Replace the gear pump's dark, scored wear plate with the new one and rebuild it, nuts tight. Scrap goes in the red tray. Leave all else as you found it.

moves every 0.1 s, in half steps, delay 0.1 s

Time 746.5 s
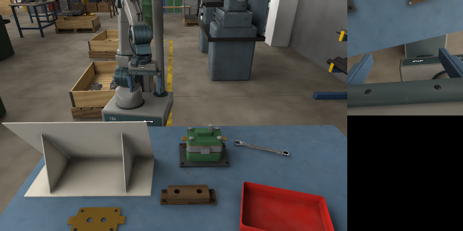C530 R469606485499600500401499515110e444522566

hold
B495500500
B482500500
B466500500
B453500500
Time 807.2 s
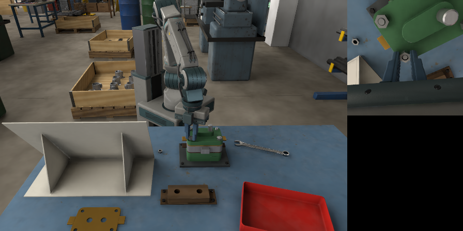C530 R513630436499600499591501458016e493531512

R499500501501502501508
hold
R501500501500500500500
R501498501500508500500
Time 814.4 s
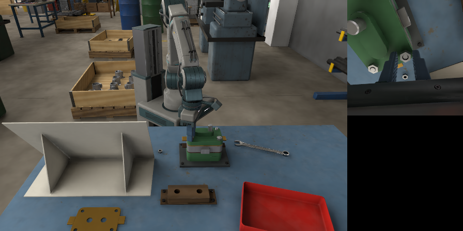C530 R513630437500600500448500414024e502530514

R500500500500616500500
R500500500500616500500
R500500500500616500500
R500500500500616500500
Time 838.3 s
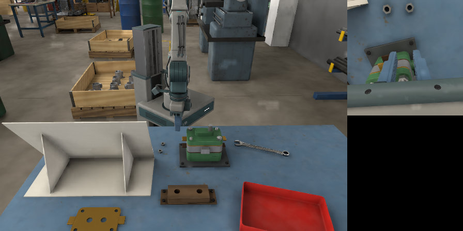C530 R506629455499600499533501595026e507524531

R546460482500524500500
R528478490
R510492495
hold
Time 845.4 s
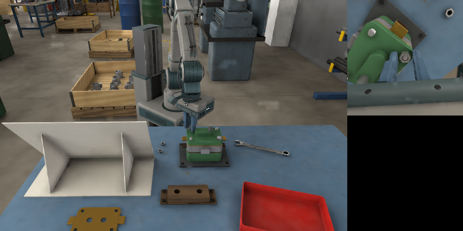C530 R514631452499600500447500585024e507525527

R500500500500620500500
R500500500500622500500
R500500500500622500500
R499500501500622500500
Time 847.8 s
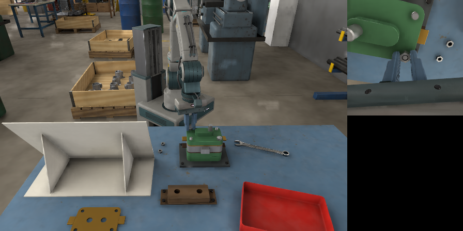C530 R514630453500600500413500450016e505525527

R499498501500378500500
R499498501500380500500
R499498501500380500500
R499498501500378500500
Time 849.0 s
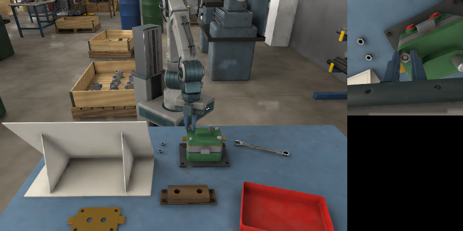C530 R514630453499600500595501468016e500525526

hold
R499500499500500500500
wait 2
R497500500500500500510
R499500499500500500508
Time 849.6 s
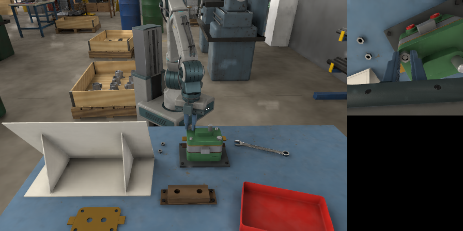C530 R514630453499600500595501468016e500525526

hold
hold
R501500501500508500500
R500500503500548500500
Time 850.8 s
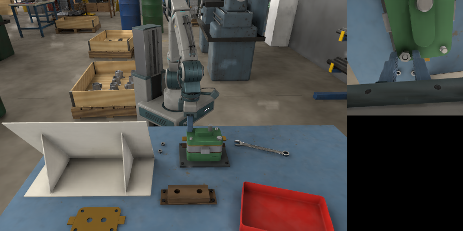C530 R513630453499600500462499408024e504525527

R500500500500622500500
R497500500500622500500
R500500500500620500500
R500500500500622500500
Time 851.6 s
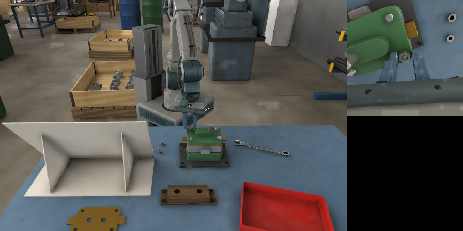C530 R514630452499600500411499545024e506525527

R500500500499622499500
R500500500500622500500
R500500500500622500500
R500500500500620500500
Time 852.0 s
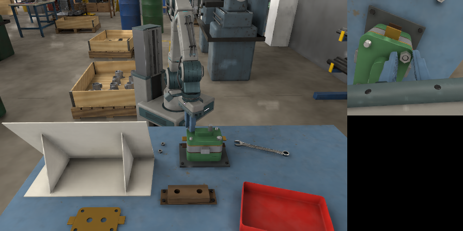C530 R513630453499600500477500597024e508525527

R500500500500620500500
R500500500500622500500
R500500500500614500476
R500500500499572501500
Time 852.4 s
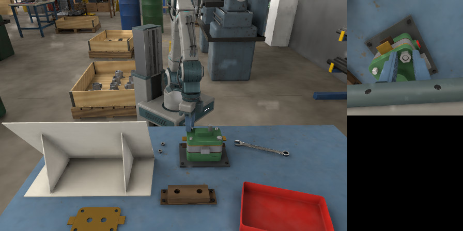C530 R513630452499600500566501575019e509525527

R500498500499528501500
hold
R499498499500492500500
R499498499500452500500e489498501
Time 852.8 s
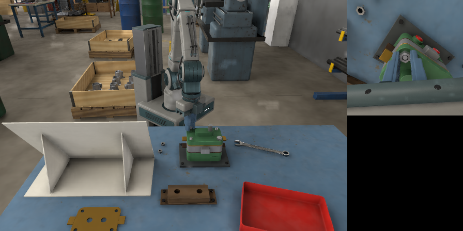C530 R514630453499600500574501567016e509525527

R499498499500408500500
R499498499500386500500
R500498500500380500500
R500498500500380500500
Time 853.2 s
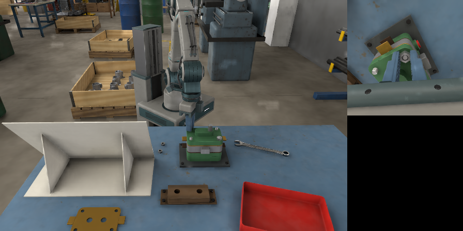C530 R514630453499600500510500599016e507525527

R500498500500380500500
R500498500500380500500
R500498500500380500500
R500498500500382500500
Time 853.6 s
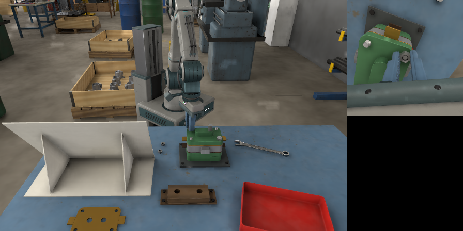C530 R514630453499600499439500579016e506525527

R500498500500382500500
R500498500500382500500
R499498501500380500500
R499498501501380501500
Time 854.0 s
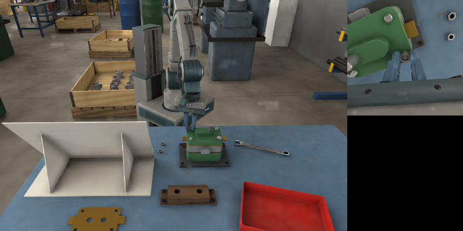C530 R514630452500600500400500507016e505525527

R499498501501380501500
R499498501500382500500
R499498501500382500500
R499498501500380500500e486500498
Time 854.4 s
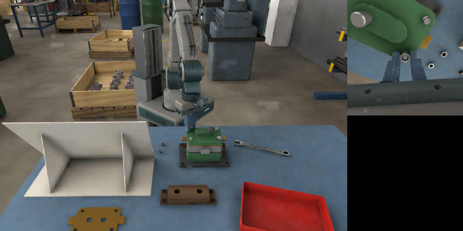C530 R514630452500600500430500429016e504525527

R499498501500380500500
R499498501500382500500
R499498501499382501500
R497498500499380501500
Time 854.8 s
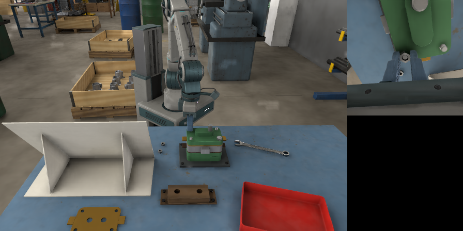C530 R514630453499600500518500402016e502525526

R497498500500388500500
R497498500500428500500
hold
hold
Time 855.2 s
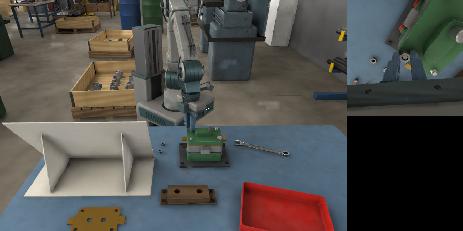C530 R514630453499600500566500425016e501525526

hold
R499498499499500501510
R499498499499500501508
R500500500
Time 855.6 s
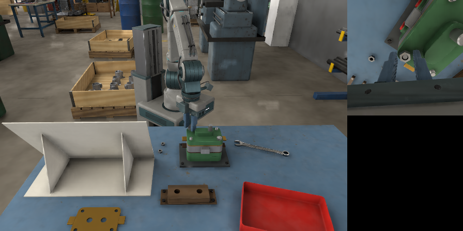C530 R513630452499600499566500425024e501525527

hold
R500500500500526500500
R500500500501570499500
R500500500501604499500
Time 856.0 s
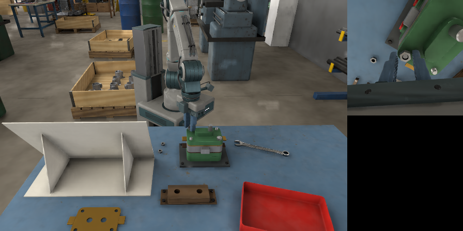C530 R513630452499600500548500412024e501525526

R500500500500616500500
R500498500500616500500
R501500501500616500500
R500500500500616500500
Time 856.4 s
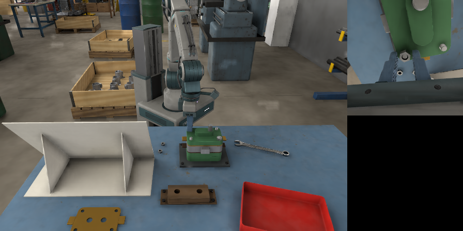C530 R513630452499600500468500405024e503525527

R500500500500616500500
R500500500500616500500
R500500500500616500500
R500500500500616500500
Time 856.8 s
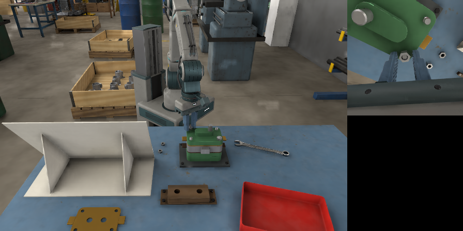C530 R513630452499600500405499470024e505525527

R500500500500616500500
R500500500500618500500
R500500500500618500500
R500500500499616499500e499500501
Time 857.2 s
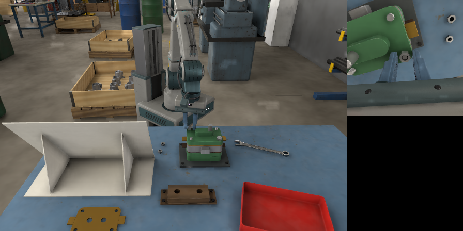C530 R513630452499600500409499542024e506525527

R500500500499616499500
R500500500500616500500
R500500500500616500500
R500500500500616500500
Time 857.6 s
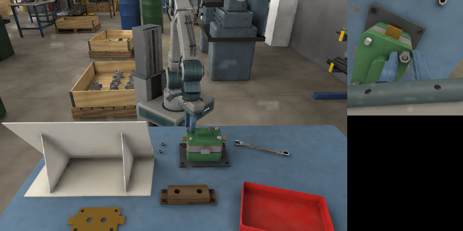C530 R513630452499600500481500598024e507525527

R500498500499616499500
R500500500499592499476
R500500500500548500500
hold
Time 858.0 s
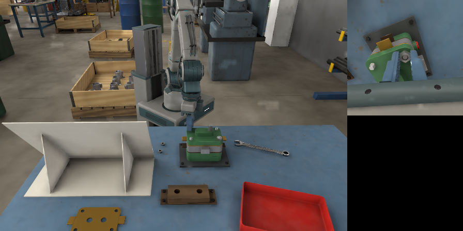C530 R514630453499600500533501595016e508525528

hold
R500500500500474500500
R500500500500430500500
R500500500500396500500
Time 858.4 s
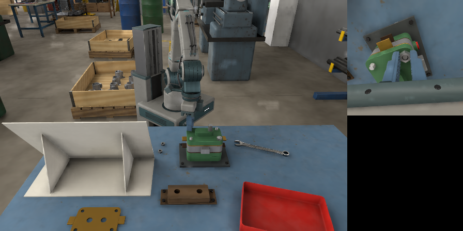C530 R514630453499600499511501599016e508525528

R500500500500384500500
R500500500500384500500
R500500500500384500500
R500500500500384500500
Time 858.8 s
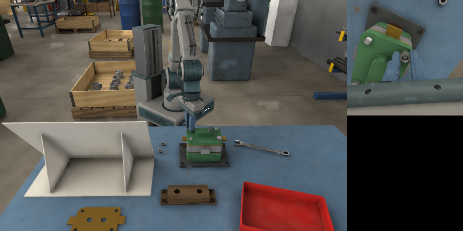C530 R514630452500600499434500575016e506525527

R500500500501384501500
R500500500501384501500
R499500501500384500500
R499500501500384500500
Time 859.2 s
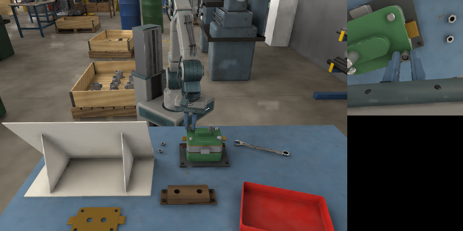C530 R514630452500600500400500491016e505525527

R499500501500382500500e487500496
R499500501501382501500
R499500501501384501500
R499500501500384500500
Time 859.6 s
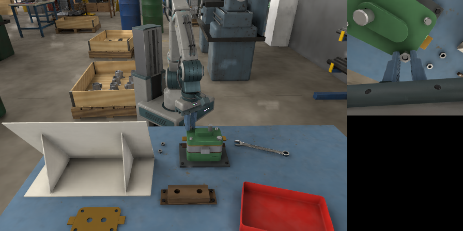C530 R514630452500600500432500426016e503525527

R499500501500384500500
R499500501500384500500
R499500501499384501500
R497500500499384501500
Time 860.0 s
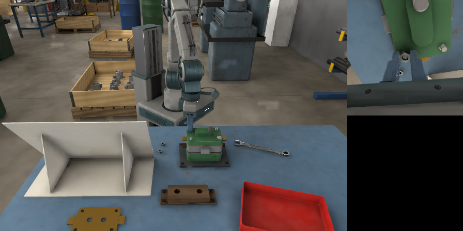C530 R514630453499600500520500402016e502525527

R497500500500384500500
R497500500500408500500
R497500500500452500500
hold
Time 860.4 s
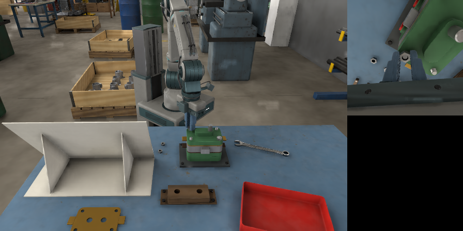C530 R514630453499600500566500425016e501525527

hold
hold
R499500499500502500510
R499500499499502501508
hold
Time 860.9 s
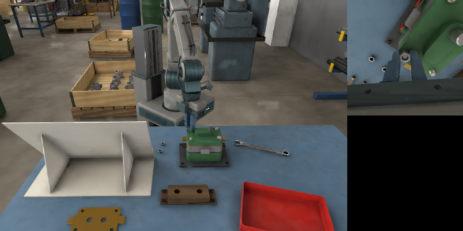C530 R513630452499600500566500425024e501525526

R501500501500500500500
R500500500500524500500
R500500500500570500500
R500500500500604500500
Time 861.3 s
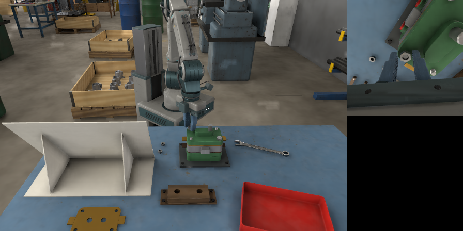C530 R513630452499600500548500412024e502525527

R500500500500616500500
R500500500500616500500
R501498501500616500500
R500498500500616500500
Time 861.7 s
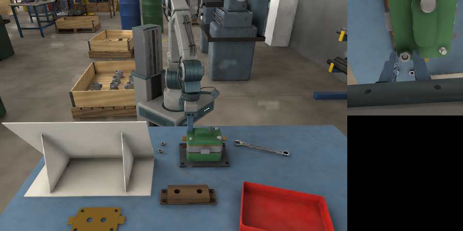C530 R513630453499600500478500403024e503525527

R500500500500616500500
R500502500500616500500e499502499
R500500500500616500500
R500500500500616500500
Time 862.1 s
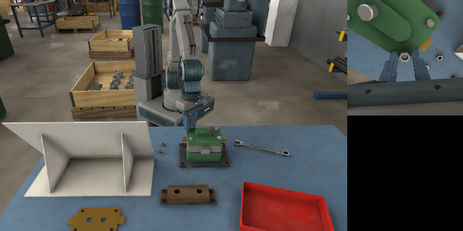C530 R513630453499600500408499461024e504525527

R501500499499616499500
R500500500499618499500
R499500501500618500500
R500500500500616500500
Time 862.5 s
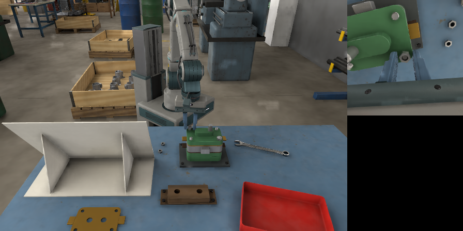C530 R513630453499600500409500542024e505525527

R501500499500616500500
R500500500500616500500
R500500500500616500500
R500500500499616499500
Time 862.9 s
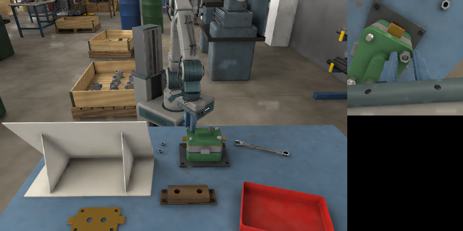C530 R514630453499600500461500592024e507525527

R500500500499616499500
R499500501500592500476
R500500500500548500500
hold
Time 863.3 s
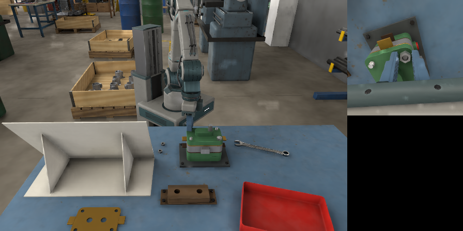C530 R513630453499600500531501595016e508525528

hold
R500500500500474500500
R500500500500430500500
R500500500500396500500
